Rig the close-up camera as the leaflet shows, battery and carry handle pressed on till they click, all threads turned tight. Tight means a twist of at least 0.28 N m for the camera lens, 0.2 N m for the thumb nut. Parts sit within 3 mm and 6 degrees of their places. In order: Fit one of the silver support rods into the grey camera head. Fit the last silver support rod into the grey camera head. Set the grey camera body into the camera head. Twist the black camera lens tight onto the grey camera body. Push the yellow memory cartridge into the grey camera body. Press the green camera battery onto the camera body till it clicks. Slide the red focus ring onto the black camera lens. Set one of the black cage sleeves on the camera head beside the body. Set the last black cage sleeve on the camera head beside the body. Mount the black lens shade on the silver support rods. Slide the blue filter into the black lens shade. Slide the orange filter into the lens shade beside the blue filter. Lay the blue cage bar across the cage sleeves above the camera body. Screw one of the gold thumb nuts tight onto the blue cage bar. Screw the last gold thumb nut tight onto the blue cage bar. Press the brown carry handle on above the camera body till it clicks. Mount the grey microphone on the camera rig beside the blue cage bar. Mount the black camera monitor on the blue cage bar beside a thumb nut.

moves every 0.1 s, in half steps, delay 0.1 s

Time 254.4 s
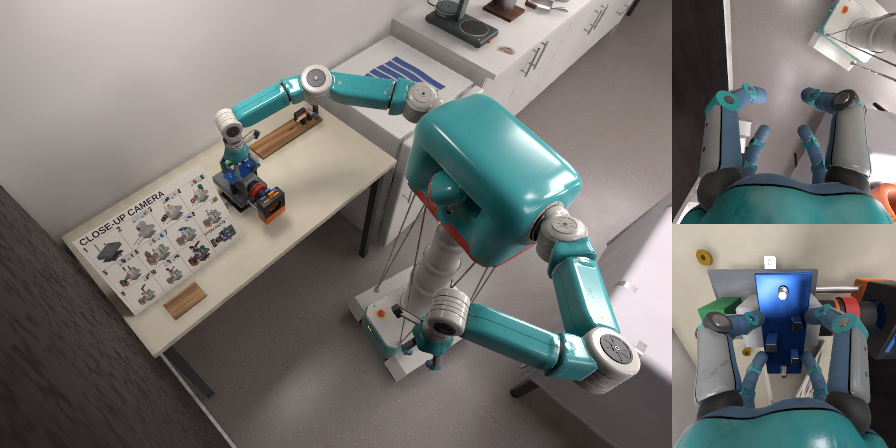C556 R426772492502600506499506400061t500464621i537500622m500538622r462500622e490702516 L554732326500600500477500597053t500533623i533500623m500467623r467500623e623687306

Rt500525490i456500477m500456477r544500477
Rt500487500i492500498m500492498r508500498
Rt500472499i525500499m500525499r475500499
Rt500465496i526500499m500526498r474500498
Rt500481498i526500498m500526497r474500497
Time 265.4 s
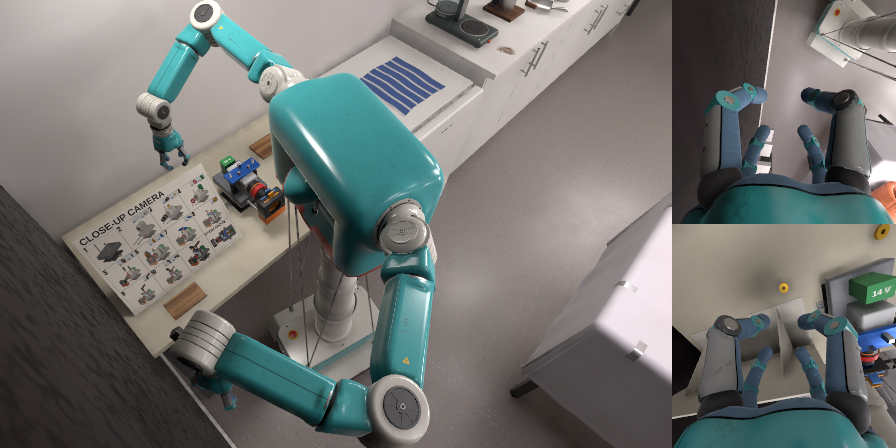C556 R377757484500600501596500472045t500471623i529500623m500530623r471500623e415668535 L453700301500600500477500597053t500533623i533500623m500467623r467500623e520665280

R502606501501452502500
R502604501500456500500 L501498502
R501602504500460500500
R501600504501464502500
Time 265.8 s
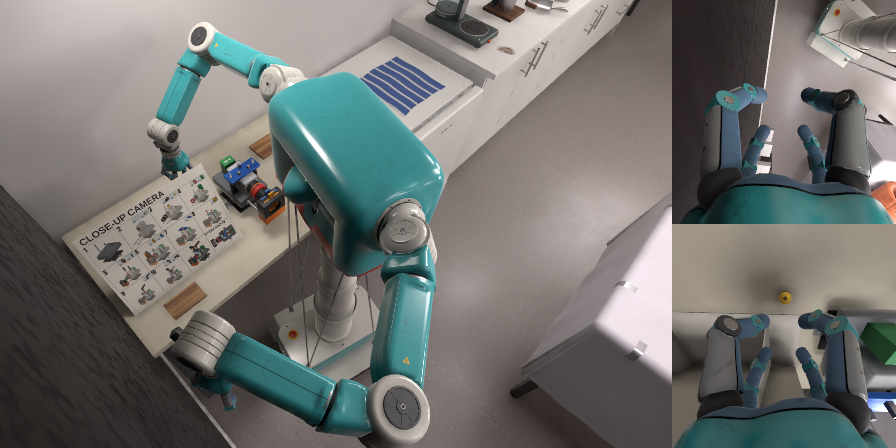C556 R377780484501600500600499507046t500471623i529500623m500530623r471500623e411681531 L453700301500600500477500597053t500533623i533500623m500467623r467500623e520664280

R501596502501470502500
R500580500500480500500
R502560499500490500500
R500532500
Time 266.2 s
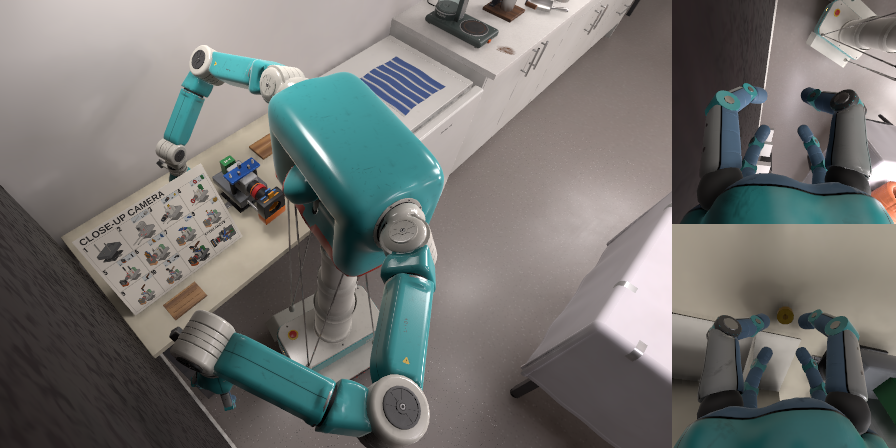C556 R377799484501600501597499526046t500471623i530500623m500530623r471500623e410695526 L453700301500600500477500597053t500533623i533500623m500467623r467500623e520664280

R501508502
hold
hold
hold
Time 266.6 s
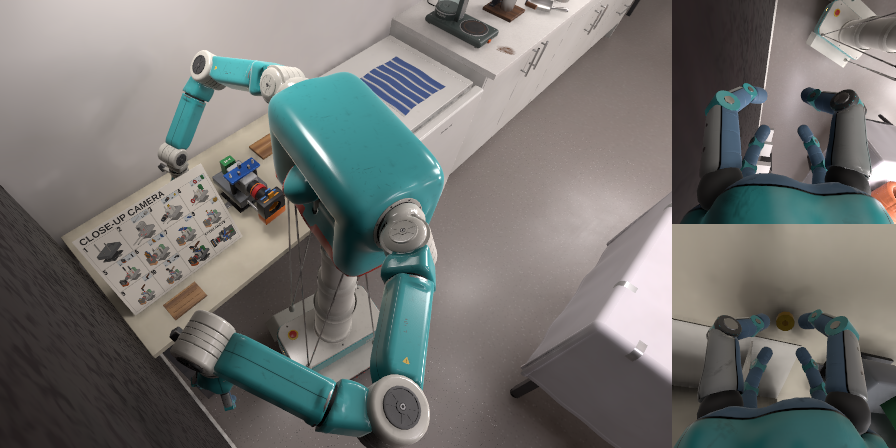C556 R377802484500600501596500527046t500471623i530500623m500530623r471500623e410699525 L453700301500600500477500597053t500533623i533500623m500467623r467500623e520664280

hold
hold
R499498498
hold
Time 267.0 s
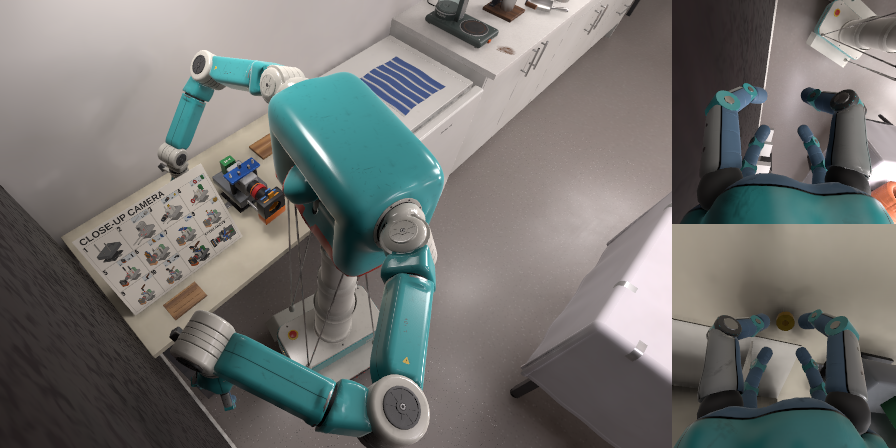C556 R377802484500600501596500527046t500471623i530500623m500530623r471500623e410698525 L453700301500600500477500597053t500533623i533500623m500467623r467500623e520664280

hold
hold
R503516503
R506536507
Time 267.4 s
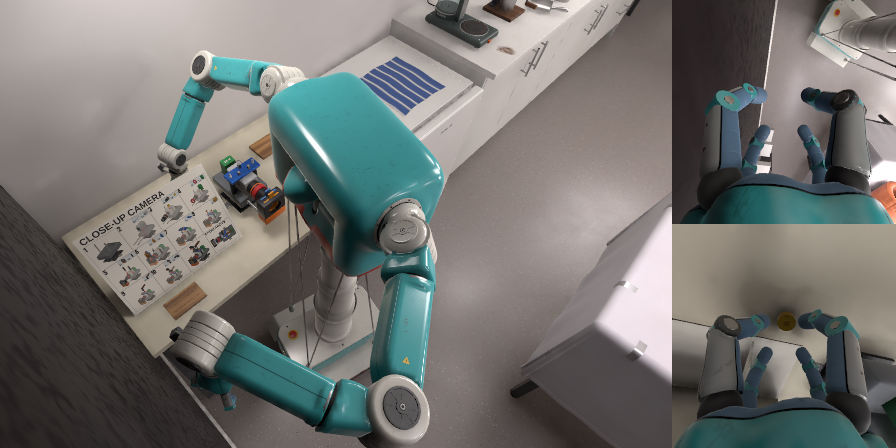C556 R377803484500600501596500527046t500471623i530500623m500530623r471500623e410700524 L453700301500600500477500597053t500533623i533500623m500467623r467500623e520664280

R506546507
R503540503
R502522499
hold
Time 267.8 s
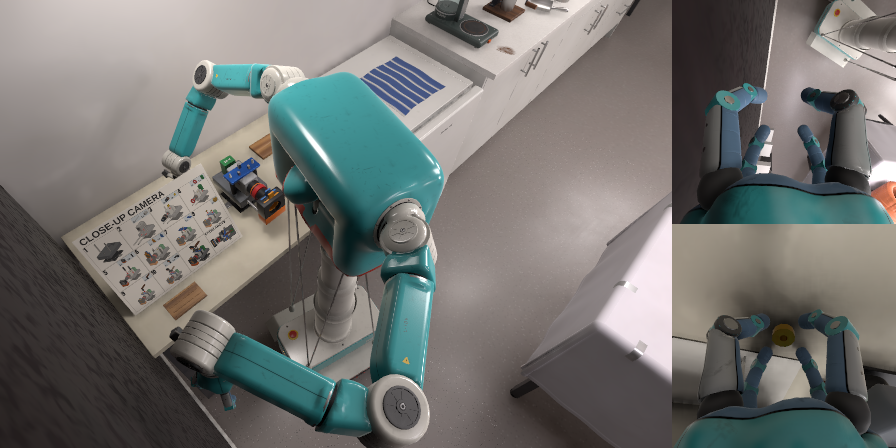C556 R377811485500600501596499527046t500471623i530500623m500530623r471500623e411705522 L453700301500600500477500597053t500533623i533500623m500467623r467500623e520664280

hold
R501498502
hold
Rt500505500i496500500m500496500r505500500
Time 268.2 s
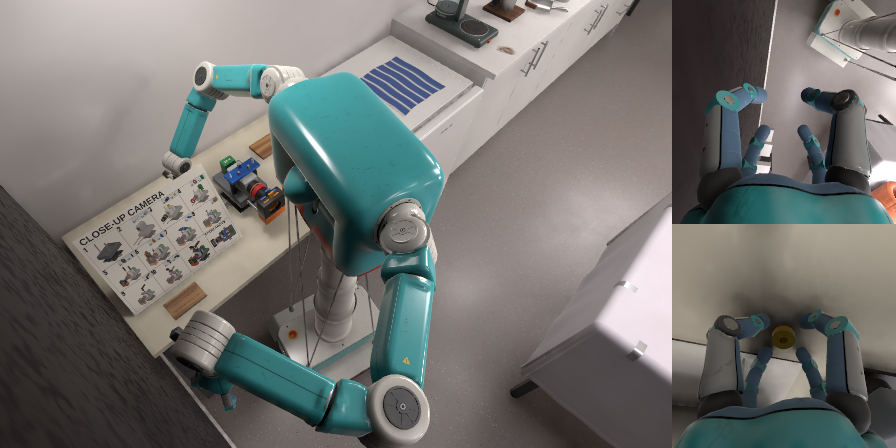C556 R377812485500600501596500527046t500471623i530500623m500530623r471500623e411705521 L453700301500600500477500597053t500533623i533500623m500467623r467500623e520664280

Ri495500500m500495500
Rt500506500i495500500r505500500
Rt500506500i495500500m500495500r506500500
Rt500505500i495500500m500495500r505500500
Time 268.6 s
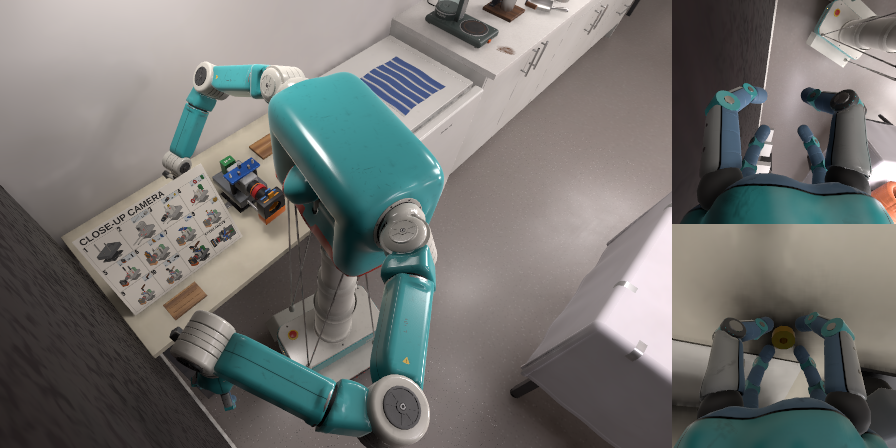C556 R377812485500600501596500527036t500476623i525500623m500525623r476500623e411706521 L453700301500600500477500597053t500533623i533500623m500467623r467500623e520664280

Rt500506500i495500500m500495500r506500500
Rt500505500i495500500m500495500r506500500
Rt500506500i495500500m500495500r506500500
Rt500506500i495500500m500495500r506500500
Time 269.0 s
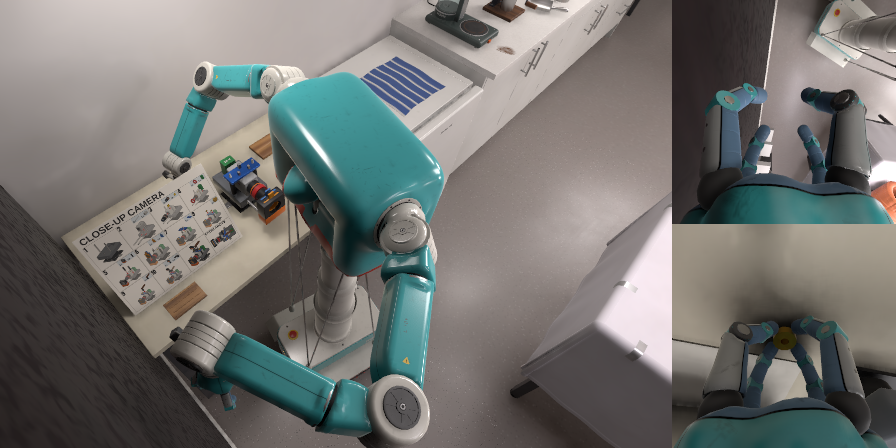C556 R377812485500600501596500527023t500484624i519500623m500520623r483500624e411706521 L453700301500600500477500597053t500533623i533500623m500467623r467500623e520664280

Rt500501499i499500499m500499499r502500499
Rt500506496i491500495m500490495r510500494
Rt500512492i482500490m500482490r518500489
Rt500516491i477500487m500477487r523500486
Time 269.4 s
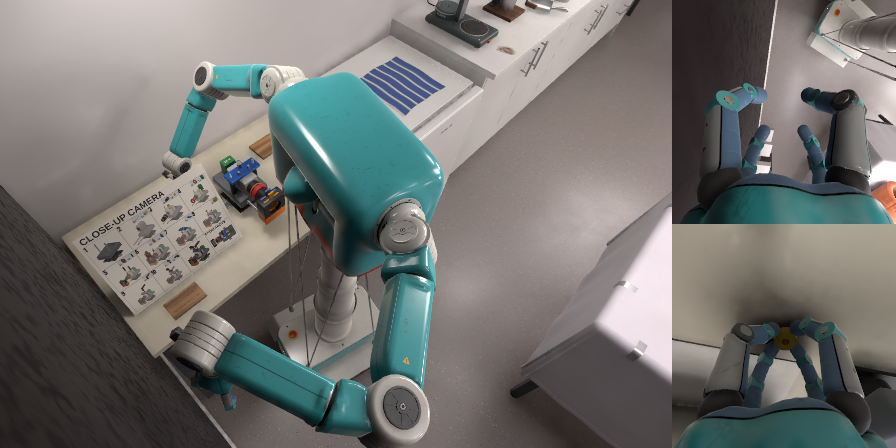C556 R377812485500600501596500527020t500485623i518500623m500518623r484500623e411705521 L453700301500600500477500597053t500533623i533500623m500467623r467500623e520664280

Ri478500488r522500487
Rm500478488
hold
hold
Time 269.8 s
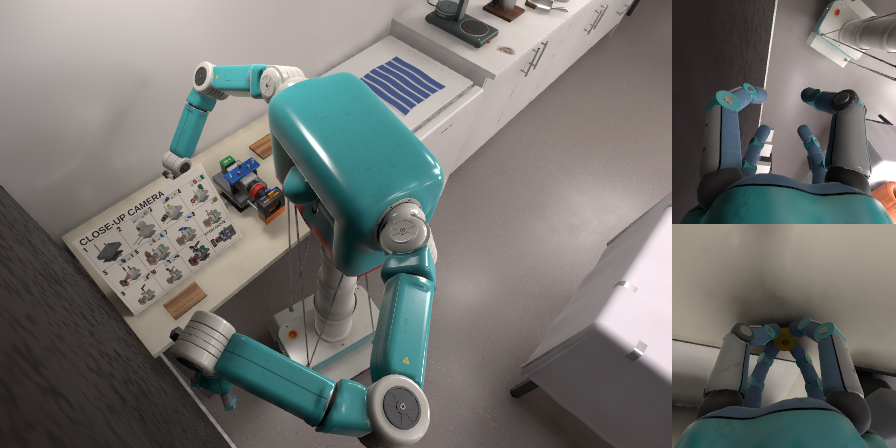C556 R377812485500600501596500527018t500486622i517500622m500518622r485500623e411706521 L453700301500600500477500597053t500533623i533500623m500467623r467500623e520664280

R502468499
R502438499
R501410502e495432533
R502396501e497422534
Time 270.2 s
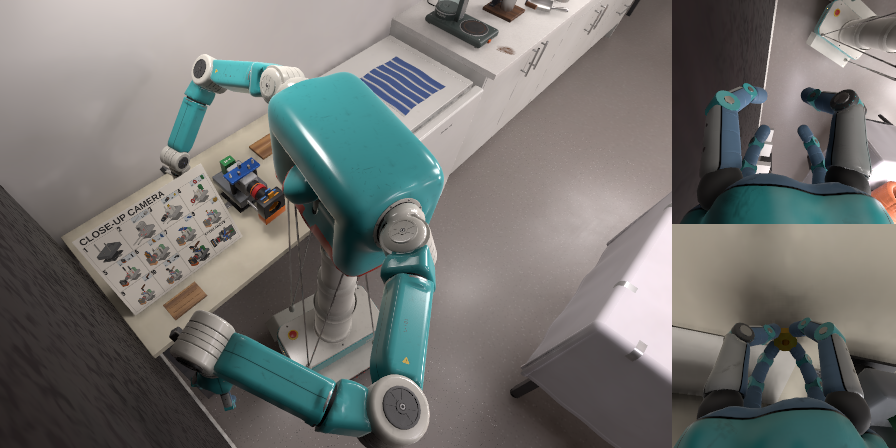C556 R377804485500600501596500527018t500486622i517500622m500518622r485500623e410701524 L453700301500600500477500597053t500533623i533500623m500467623r467500623e520664280

R502388501500500500500e503420532
R502386499
R500386500
R502388501
